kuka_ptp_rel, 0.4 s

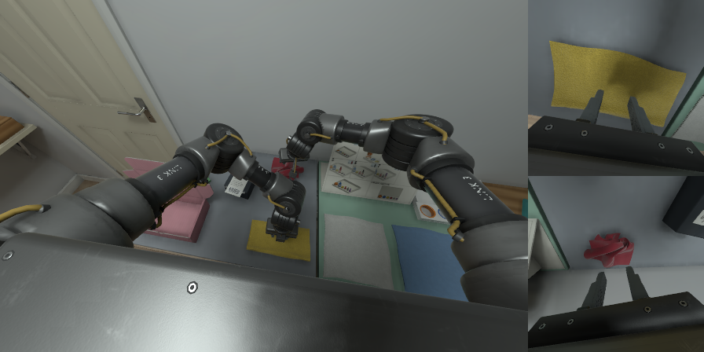R joints 78 7 -101 76 -60 -28 141, 620 -32 175, 40 10 -91, -23 97 0, 36. L joints 70 -10 -122 93 -63 -20 13, 325 -26 58, 0 0 -100, -2 -100 0, 44. Torso joints 901. Base. Head 8 56. Camera 120 9 784, 55 8 -83, 14 -99 0

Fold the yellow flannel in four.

R: PTP_REL {A1 -0.01, A2 0.09, A3 0.00, A4 0.10, A5 0.03, A6 -0.02, A7 0.00}
L: PTP_REL {A1 -2.82, A2 0.24, A3 0.08, A4 -3.10, A5 0.27, A6 -1.68, A7 -2.42}
